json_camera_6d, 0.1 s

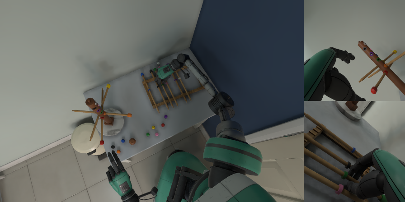R 61 -124 1163, -15 39 91, -91 30 -28, 7, tips 15 36 124, 24 57 126, 7 58 124, -9 42 61, -20 39 56. L -159 265 786, -51 -52 69, 13 74 66, 96, tips 15 12 123, 23 -106 124, 6 -106 125, -10 -40 66, -22 -39 60. Base. Camera 1079, -1 -34 -94
{"right": {"position": [0.061, -0.124, 1.163], "rotation": [0.378, 0.871, -0.313, -0.914, 0.297, -0.278], "gripper": 0.007, "thumb": [0.015, 0.036, 0.124], "index": [0.024, 0.057, 0.126], "middle": [0.007, 0.058, 0.124], "ring": [-0.009, 0.042, 0.061], "little": [-0.020, 0.039, 0.056]}, "left": {"position": [-0.159, 0.265, 0.786], "rotation": [0.850, -0.427, 0.310, 0.134, 0.743, 0.656], "gripper": 0.096, "thumb": [0.015, 0.012, 0.123], "index": [0.023, -0.106, 0.124], "middle": [0.006, -0.106, 0.125], "ring": [-0.010, -0.040, 0.066], "little": [-0.022, -0.039, 0.060]}, "base": [0.000, 0.000, 0.000]}

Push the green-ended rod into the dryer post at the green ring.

{"right": {"position": [0.061, -0.125, 1.161], "rotation": [0.378, 0.871, -0.313, -0.914, 0.297, -0.278], "gripper": 0.000, "thumb": [0.016, 0.040, 0.123], "index": [0.023, 0.055, 0.125], "middle": [0.007, 0.058, 0.124], "ring": [-0.010, 0.042, 0.060], "little": [-0.021, 0.039, 0.056]}, "left": {"position": [-0.159, 0.265, 0.786], "rotation": [0.850, -0.427, 0.310, 0.134, 0.743, 0.656], "gripper": 0.096, "thumb": [0.015, 0.012, 0.123], "index": [0.023, -0.106, 0.124], "middle": [0.005, -0.106, 0.125], "ring": [-0.010, -0.040, 0.067], "little": [-0.021, -0.038, 0.060]}, "base": [0.000, 0.000, 0.000]}
